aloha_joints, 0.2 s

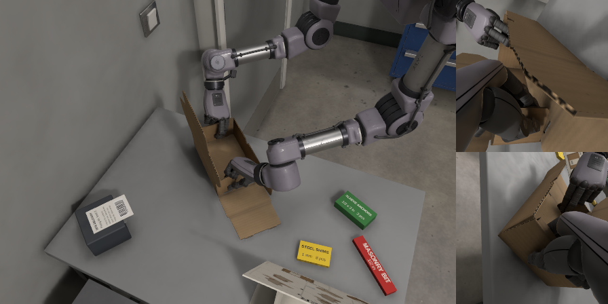R joints 12 -9 76 25 -79 -108, 478 -110 35, 31 -3 -95, -17 98 -9, 3, tips 16 62 119, 24 81 127, 5 81 124, -12 40 48, -28 40 51. L joints -3 -4 86 47 -51 -116, 476 121 27, 62 -2 -78, -12 99 -12, 0, tips 10 -38 124, 21 -52 126, 5 -51 125, -12 -43 56, -28 -41 51. Torso joints 691. Base. Camera 582 775 1012, -10 -62 -78, -97 22 -5
[-0.047, -0.075, 1.505, 0.820, -0.886, -2.021, 0.00, 0.010, -0.038, 0.124, 0.021, -0.052, 0.126, 0.005, -0.051, 0.125, -0.012, -0.043, 0.056, -0.028, -0.041, 0.051, 0.207, -0.166, 1.334, 0.443, -1.379, -1.887, 0.04, 0.016, 0.062, 0.119, 0.024, 0.081, 0.127, 0.005, 0.081, 0.124, -0.012, 0.040, 0.048, -0.028, 0.040, 0.051, 0.691, 0.000, 0.000, 0.000]

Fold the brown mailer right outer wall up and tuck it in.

[-0.048, -0.068, 1.510, 0.825, -0.893, -2.017, 0.00, 0.011, -0.052, 0.119, 0.021, -0.047, 0.123, 0.005, -0.046, 0.122, -0.012, -0.043, 0.056, -0.028, -0.041, 0.050, 0.208, -0.203, 1.283, 0.336, -1.335, -1.895, 0.01, 0.021, 0.084, 0.104, 0.020, 0.046, 0.119, 0.005, 0.069, 0.121, -0.012, 0.043, 0.056, -0.028, 0.040, 0.051, 0.689, 0.000, 0.000, 0.000]
